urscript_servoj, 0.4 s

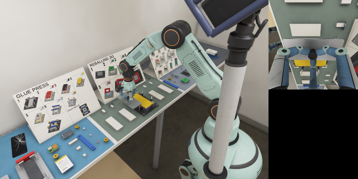R joints -4 32 97 0 44 41, 507 34 95, 0 0 -100, 80 -60 0, 18, tips 0 -19 132, 14 8 132, -14 8 132. Torso joints 280. Base. Camera -95 710 839, 51 -62 -59, -78 -63 -1
servoj([-0.0633, 0.5515, 1.6935, -0.0061, 0.7645, 0.7146])
rq_move(223)
set_thumb([0.000, -0.019, 0.132])
set_index([0.014, 0.008, 0.132])
set_middle([-0.014, 0.008, 0.132])
set_torso([0.280])
set_base([0.000, 0.000, 0.0000])

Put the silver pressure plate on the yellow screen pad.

servoj([0.1067, 0.5310, 1.7797, 0.0179, 0.7025, 0.5287])
rq_move(250)
set_thumb([0.000, -0.010, 0.127])
set_index([0.003, 0.001, 0.123])
set_middle([-0.002, 0.001, 0.124])
